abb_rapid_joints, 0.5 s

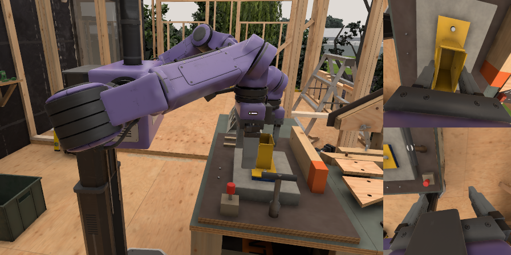R joints 161 80 39 120 -27 -127 82, 392 -354 253, 0 0 -100, 0 -100 0, 94. L joints 130 -13 42 71 -6 -76 -27, 510 -68 162, 0 0 -100, 99 -14 0, 52. Torso joints 773. Base. Camera 291 -894 504, -4 94 -34, 100 4 1
T_ROB_R: MoveAbsJ [160.6,80.0,39.1,120.4,-26.7,-126.9,82.2], vmax, fine, tool0;
T_ROB_R: g_MoveTo 94.0;
T_ROB_L: MoveAbsJ [129.8,-12.6,42.4,71.4,-5.7,-76.4,-26.5], vmax, fine, tool0;
T_ROB_L: g_MoveTo 51.9;
Set_torso [773.4];
Set_base [0.0,0.0,0.0];

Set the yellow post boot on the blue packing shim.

T_ROB_R: MoveAbsJ [160.7,80.2,39.1,120.5,-26.6,-127.1,82.4], vmax, fine, tool0;
T_ROB_L: MoveAbsJ [129.5,-12.7,42.2,71.2,-5.8,-76.2,-26.7], vmax, fine, tool0;
T_ROB_L: g_MoveTo 41.9;
